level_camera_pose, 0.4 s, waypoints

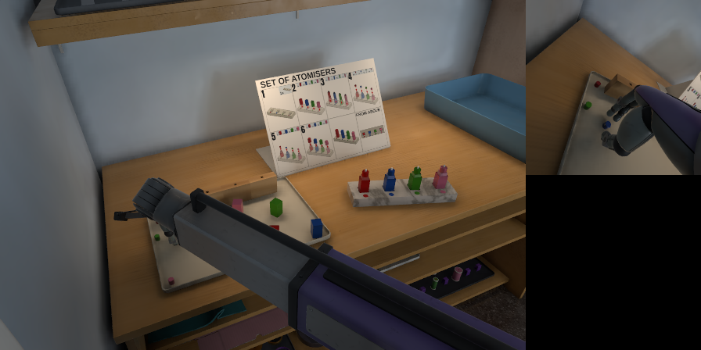R -249 637 669, 0 100 0, -3 0 100, 27, tips 15 26 122, 24 68 123, 6 68 123, -9 31 78, -18 32 70. Base. Camera 1466, -3 57 82, 100 5 0
R438659417500600500497500600027t500500500i500500500m500500500r500500500l500500500 B500500500

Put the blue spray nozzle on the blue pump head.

R438662417500600500498500600020t500505500i500497500m500498499r500500499
